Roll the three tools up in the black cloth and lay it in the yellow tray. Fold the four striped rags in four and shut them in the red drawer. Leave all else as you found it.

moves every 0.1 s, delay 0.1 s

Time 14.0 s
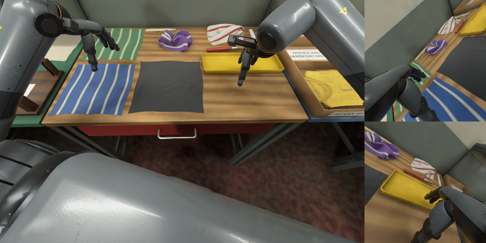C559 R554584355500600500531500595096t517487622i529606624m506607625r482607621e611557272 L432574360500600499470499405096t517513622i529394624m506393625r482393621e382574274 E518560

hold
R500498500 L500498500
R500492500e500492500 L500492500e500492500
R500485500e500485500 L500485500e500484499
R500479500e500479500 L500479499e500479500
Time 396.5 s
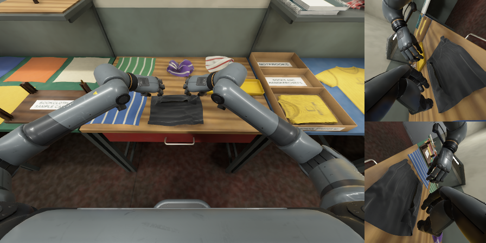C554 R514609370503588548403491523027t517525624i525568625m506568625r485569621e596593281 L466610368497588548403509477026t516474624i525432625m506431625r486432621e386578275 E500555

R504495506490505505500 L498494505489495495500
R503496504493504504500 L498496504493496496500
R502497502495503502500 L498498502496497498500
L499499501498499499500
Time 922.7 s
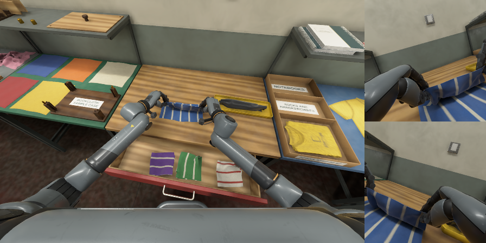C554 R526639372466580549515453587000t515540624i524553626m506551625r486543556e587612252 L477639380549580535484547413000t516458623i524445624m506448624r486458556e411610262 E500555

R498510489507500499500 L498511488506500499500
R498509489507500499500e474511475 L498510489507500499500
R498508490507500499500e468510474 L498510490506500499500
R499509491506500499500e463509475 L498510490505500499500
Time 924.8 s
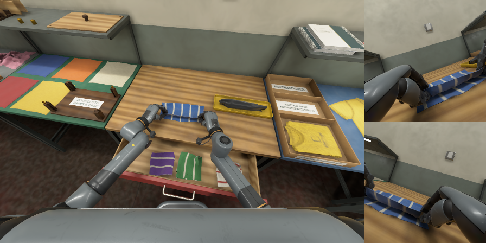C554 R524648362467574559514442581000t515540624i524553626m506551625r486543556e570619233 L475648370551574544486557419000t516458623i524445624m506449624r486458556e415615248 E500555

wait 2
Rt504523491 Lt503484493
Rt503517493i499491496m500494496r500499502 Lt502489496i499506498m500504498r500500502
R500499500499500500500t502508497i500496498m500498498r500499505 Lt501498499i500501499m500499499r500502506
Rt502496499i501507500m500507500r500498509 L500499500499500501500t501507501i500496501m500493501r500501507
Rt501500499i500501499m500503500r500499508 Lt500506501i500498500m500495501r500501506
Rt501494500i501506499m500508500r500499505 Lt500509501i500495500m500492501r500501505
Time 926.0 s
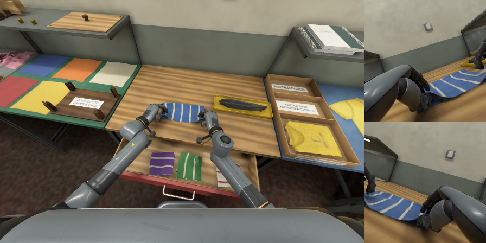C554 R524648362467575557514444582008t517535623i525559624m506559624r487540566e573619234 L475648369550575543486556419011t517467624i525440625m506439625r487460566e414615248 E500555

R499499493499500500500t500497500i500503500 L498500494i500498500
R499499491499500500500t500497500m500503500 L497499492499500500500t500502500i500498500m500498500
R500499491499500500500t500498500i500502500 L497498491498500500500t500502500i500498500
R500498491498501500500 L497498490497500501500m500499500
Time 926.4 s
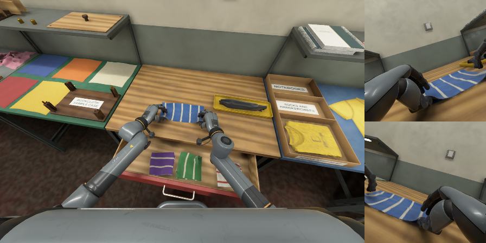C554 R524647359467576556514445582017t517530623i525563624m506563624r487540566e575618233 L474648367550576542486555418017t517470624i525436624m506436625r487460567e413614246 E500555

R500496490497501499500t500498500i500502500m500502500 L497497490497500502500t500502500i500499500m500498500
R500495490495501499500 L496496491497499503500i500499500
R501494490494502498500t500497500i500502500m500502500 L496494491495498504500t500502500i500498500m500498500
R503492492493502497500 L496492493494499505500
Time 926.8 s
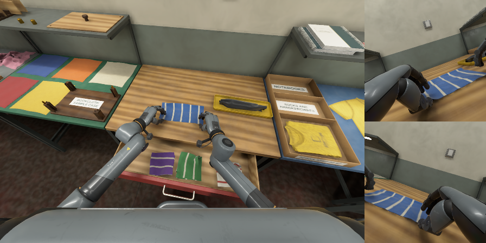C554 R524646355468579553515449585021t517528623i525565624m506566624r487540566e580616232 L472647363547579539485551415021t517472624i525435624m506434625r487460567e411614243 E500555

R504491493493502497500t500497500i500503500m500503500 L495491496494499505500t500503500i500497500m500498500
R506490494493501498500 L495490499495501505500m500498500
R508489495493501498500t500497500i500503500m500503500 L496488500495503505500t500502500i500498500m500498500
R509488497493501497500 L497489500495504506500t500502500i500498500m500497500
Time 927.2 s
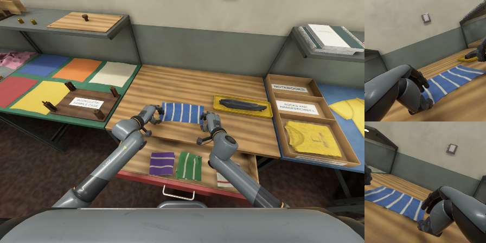C554 R526642351473585545516457589027t516525623i525568624m506568624r487540566e587613234 L470643360541585532482542411026t516475624i525432624m506432625r487460567e407612243 E500555

R509488498494501497500t500497500i500503500m500503500 L497490500495505506500t500502500i500498500
R509488498494501498500 L497489501496505505500t500503500i500497500m500497500
R508489498495501498500t500498500i500502500m500502500 L497490501497505504500
R506492498496501499500e509494507 L498493500498504504500
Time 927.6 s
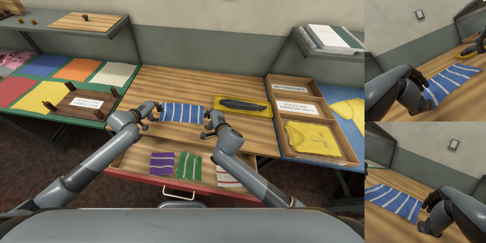C554 R530638349476590537516466593033t516522623i526571624m506572624r487540566e593610238 L468638360535591524473534410031t516477624i526429625m506429625r487460567e399605250 E500555

R504494499 L498495500498503503500i500499500
R503497500499500499500
hold
hold
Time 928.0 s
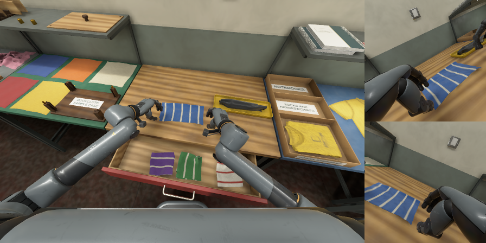C554 R532635349478591534516469594034t516521623i526572624m506572624r487540566e595609240 L467636360533592520467531411034t516478624i526427625m506428625r487460567e395601254 E500555

hold
hold
hold
L500500501
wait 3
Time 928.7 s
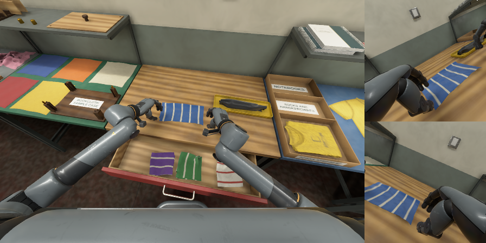C554 R532635349478591534516469594034t516521623i526572624m506572624r487540566e596608240 L467636360533592520467531411034t516478624i526427625m506428625r487460567e395601254 E500555

L503499501499503501500t501501500m500499500
L506498503499506502500t501503500i500498500m500498500e492488515
L509498505498509503500m500498500
L511498506497512504500i500498500m500498500
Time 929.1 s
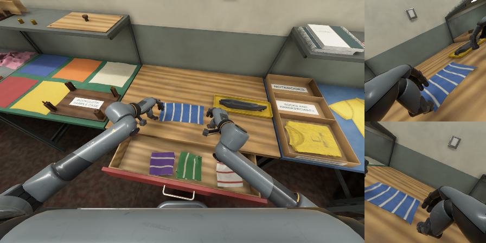C554 R532635349478591534516469594034t516521623i526572624m506572624r487540566e595608240 L469636361532593517461529412037t517480624i526426625m506426625r487460567e394599257 E500555

L512498507497514505500t500502500i500498500m500498500
L513498507498515505500t500502500i500498500m500497500
L513498507498515505500t500502500i500498500
L513498507498515505500t500503500i500498500m500498500
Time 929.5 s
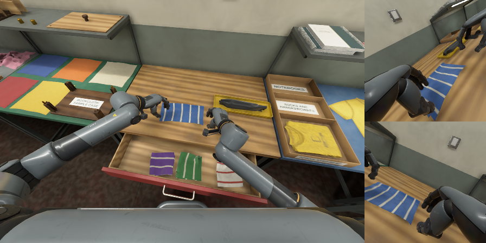C554 R532635349478591534516469594034t516521623i526572624m506572624r487540566e595609240 L475635364527596507442522422042t517482624i526424625m506423625r487460567e392590270 E500555

L514498506498515505500i500498500m500498500
L514499506499515505500t500502500i500498500m500498500
L514499506500516505500t500502500i500498500
L514499505500516505500t500502500i500498500m500498500
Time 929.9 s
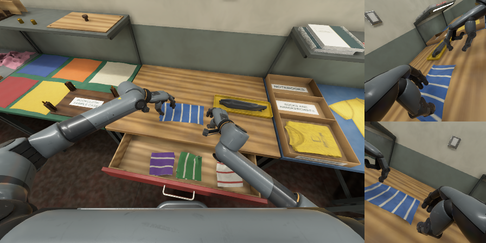C554 R532635349478591534516469594034t516521623i526572624m506572624r487540566e595609240 L480635366520598499424515437047t517485624i526422625m506421625r487460567e395583283 E500555

L514500505500515505500t500502500i500498500
L513500505501515504500t500502500i500498500m500498500
L514501504501516504500t500502500
L514503504501516504500t500502500i500498500m500498500
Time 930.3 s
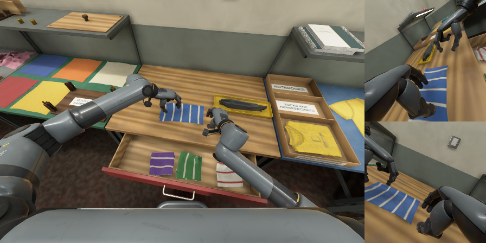C554 R532635349478591534516469594034t516521623i526572624m506572624r487540566e595609240 L486635368513599496410510458052t517487624i527419625m506419625r487460567e402580292 E500555

L514503504502515504500t500502500
L514504504502515503500t500502500i500498500m500498500
L514506504502516503500
L514507504502516503500t500502500i500498500m500498500
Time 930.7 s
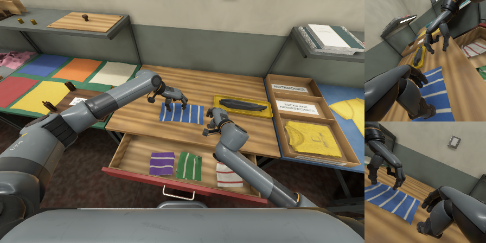C554 R532635349478591534516469594034t516521623i526572624m506572624r487540566e595609240 L492637370507600496402506481056t517489624i527417625m506417625r487460567e411579299 E500555

L514508503503516503500
L514509503503515503500t500502500
L511511503502512502500t500501500i500499500m500499500
L507513502501509501500
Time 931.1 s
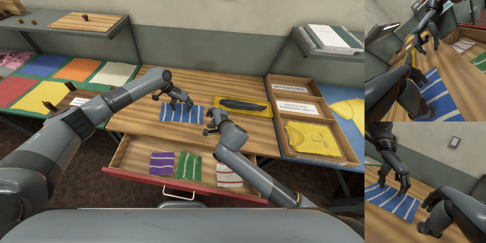C554 R532635349478591534516469594034t516521623i526572624m506572624r487540566e595609240 L498641372502600499400502505059t517491624i527416625m506416625r487460567e422579305 E500555

L503513501501505501500
L501512500
L500511500
L499510500
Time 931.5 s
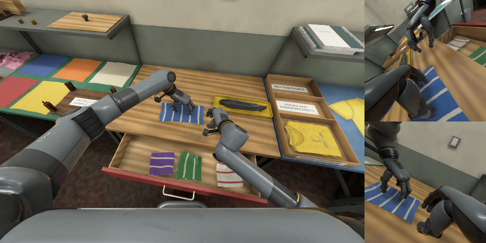C554 R532635349478591534516469594034t516521623i526572624m506572624r487540566e595608240 L499647372501600499401502511060t517491624i527415625m506415625r487460567e428580306 E500555

L500507500
L500505500
hold
hold
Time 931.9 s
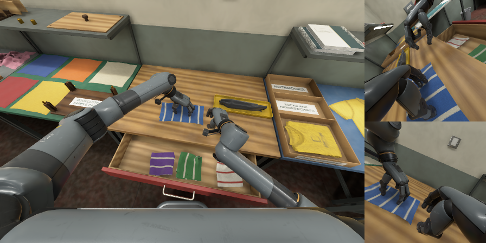C554 R532635349478591534516469594034t516521623i526572624m506572624r487540566e595608240 L499650372501600499401501511060t517491624i527415625m506415625r487460567e430581306 E500555

hold
L500501500
L500502499
L500502499
L500503499
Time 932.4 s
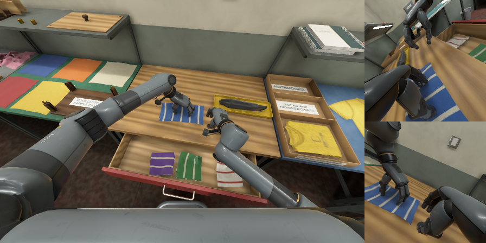C554 R532635349478591534516469594034t516521623i526572624m506572624r487540566e595608240 L499650372501600499401501511060t517491624i527415625m506415625r487460567e430581306 E500555

L500503499
L500503499
L500504499
hold
hold
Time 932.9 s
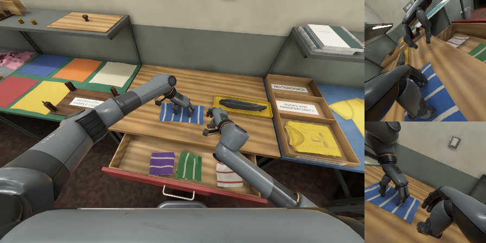C554 R532635349478591534516469594034t516521623i526572624m506572624r487540566e595608240 L499651372501600500401501511060t516492623i527415625m506415625r487460567e430582306 E500555

Lt501496500i500502500m500501500
L500504500t501491500i500504500m500504500r500499498
L501504499t501485499i499507500m500507499r500500497
Lt502478497i499510499m500510498r500500497
L501504499i499510499m500509498r500500497
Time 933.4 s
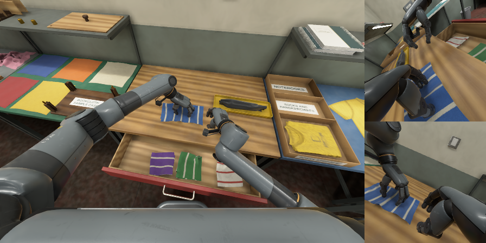C554 R532635349478591534516469594034t516521623i526572624m506572624r487540566e596609240 L500651372501600500401501511046t516483623i527420625m506420624r487460564e430582306 E500555

L501504500500500499500t501490499m500506500
L501503500t500501501i500503500m500501501r500500499
Lt499509502i500498501m500497501r500500503
R499500500 Lt499514502i500496501m500495501r500500505
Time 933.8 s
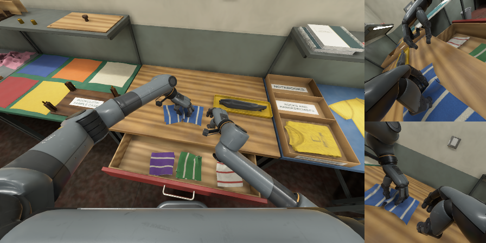C554 R532635349478591534516469594034t516521623i526572624m506572624r487540566e595609240 L501651372502600500401502511029t518472622i526427624m506426624r487460563e430582306 E500555

L500503500t499512502i500497501m500497501
Lt499511502i500497501
L501504500t499507501i500499500m500501500
Lt500506501i500501500
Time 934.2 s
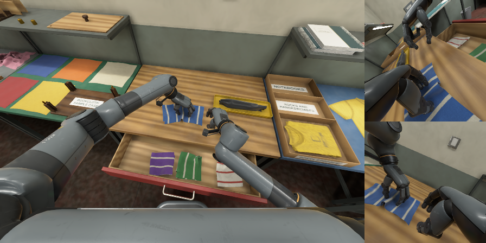C554 R532635349478591534516469594034t516521623i526572624m506572624r487540566e595609240 L501651372502600500401502511041t517481624i526423625m506423624r487460567e430582306 E500555

L500504500t500501500i500502500m500502500
L500504500t500496500i500502500m500501500
L500504500499500499500t501489498i500505499m500504499r500500498
L501504499t501482496i499508498m500507498r500500497
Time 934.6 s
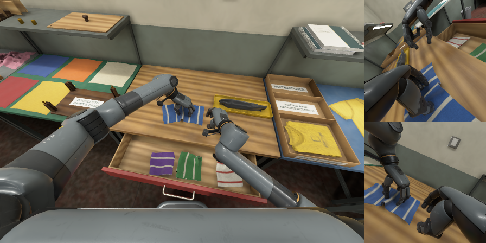C554 R532635349478591534516469594034t516521623i526572624m506572624r487540566e595609240 L501651372502600500401502511039t517481624i526425625m506425624r487460567e431582306 E500555

L503504499t502480495i499509498m500508498r500500497
Lt501486497i499508499m500507499r500500497
L501502500t500494499r500500497
Lt500501501i500502500r500500497
